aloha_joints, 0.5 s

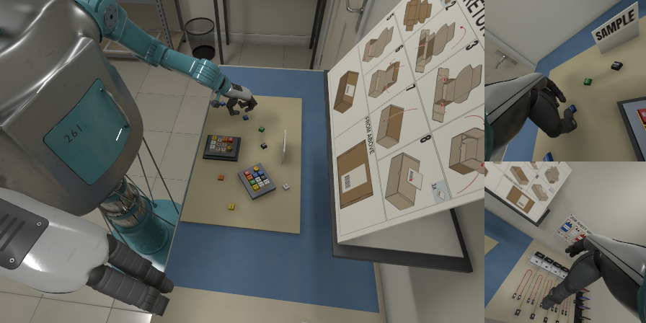R joints 126 54 -80 97 -92 97 -137, 472 -287 529, 0 0 -100, 100 0 0, 96, tips 15 -12 123, 21 106 124, 4 106 125. L joints -9 38 -5 123 4 -83 61, 371 379 52, 0 -1 -100, -78 -62 1, 9, tips 17 -30 107, 18 -64 108, 7 -43 74. Torso joints 405. Base. Camera 628 -307 818, -20 52 -83, 95 32 -3
[-0.155, 0.658, -0.086, 2.151, 0.075, -1.452, 1.058, 0.09, 0.017, -0.030, 0.107, 0.018, -0.064, 0.108, 0.007, -0.043, 0.074, 2.194, 0.946, -1.392, 1.695, -1.605, 1.686, -2.399, 1.00, 0.015, -0.012, 0.123, 0.021, 0.106, 0.124, 0.004, 0.106, 0.125, 0.405, 0.000, 0.000, 0.000]

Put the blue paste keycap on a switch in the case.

[-0.142, 0.658, -0.059, 2.098, 0.073, -1.440, 1.067, 0.09, 0.018, -0.030, 0.108, 0.017, -0.064, 0.108, 0.007, -0.043, 0.074, 2.194, 0.946, -1.392, 1.695, -1.605, 1.687, -2.399, 1.00, 0.015, -0.012, 0.123, 0.021, 0.106, 0.124, 0.004, 0.106, 0.125, 0.405, 0.000, 0.000, 0.000]
